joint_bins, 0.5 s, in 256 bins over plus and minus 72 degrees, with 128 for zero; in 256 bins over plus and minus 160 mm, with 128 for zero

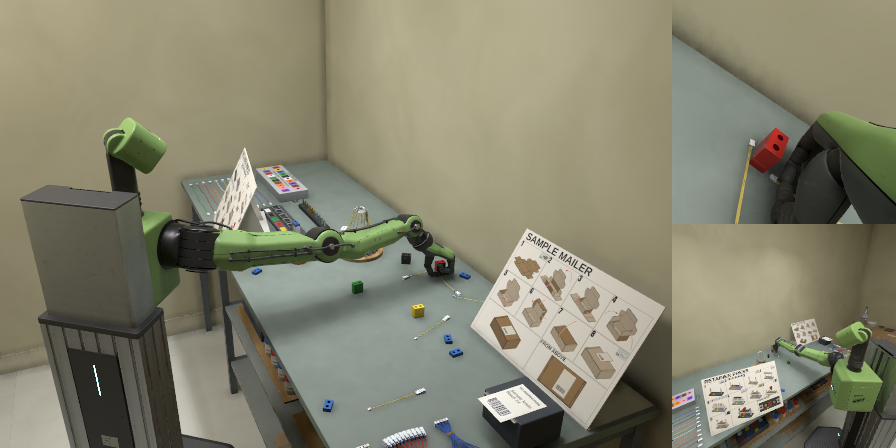R joints 66 47 21 -58 21, 551 -718 -4, -4 -7 -100, 48 -88 5, 0, tips 18 38 106, 19 51 108, 7 44 72, -10 40 64. Torso joints 519. Base. Camera -1116 -856 913, 88 25 -41, 27 -96 -1

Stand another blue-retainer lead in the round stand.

132 129 130 122 125 0 128 128 128 128 128 128 128 128 127 128 128 128 128 128 128 128
